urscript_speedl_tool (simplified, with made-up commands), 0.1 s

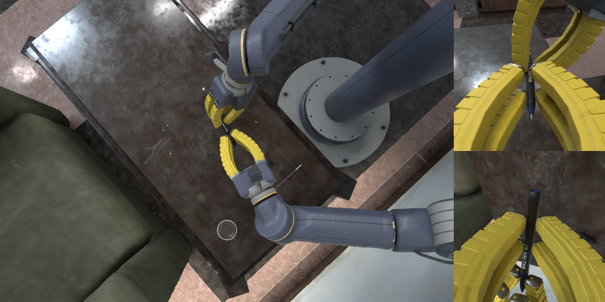R -26 770 156, -28 89 -37, 84 41 36, 7. L 1 740 106, -46 20 86, 86 -11 49, 6. Camera 982, -1 100 9, 100 1 0

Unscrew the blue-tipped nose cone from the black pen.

right: speedl(in_tool([0.000, 0.000, 0.000, 0.00, 0.00, 0.00]), a=5)
right: rq_move(252)
left: speedl(in_tool([-0.013, -0.031, -0.006, 0.00, -0.03, -2.08]), a=5)
left: rq_move(255)
